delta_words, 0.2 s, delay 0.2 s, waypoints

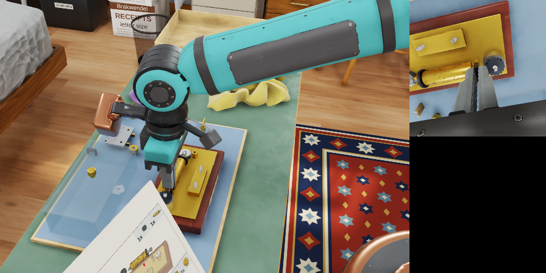R -54 576 553, 0 100 0, -22 0 -97, 5. Camera 662, 1 65 76, 100 -2 0

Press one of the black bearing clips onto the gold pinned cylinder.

R down 4 close 5
